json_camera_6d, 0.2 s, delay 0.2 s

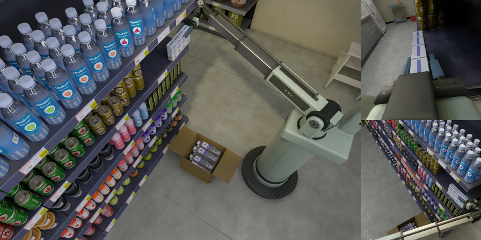R 14 -529 1420, -51 84 -17, -84 -45 30, 44. Camera 2028, -1 -54 -84
{"arm": {"position": [0.014, -0.529, 1.420], "rotation": [-0.174, -0.301, -0.938, -0.840, -0.452, 0.301], "gripper": 0.044}}

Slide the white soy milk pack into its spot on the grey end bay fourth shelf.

{"arm": {"position": [-0.038, -0.489, 1.394], "rotation": [-0.161, -0.307, -0.938, -0.845, -0.449, 0.292], "gripper": 0.038}}
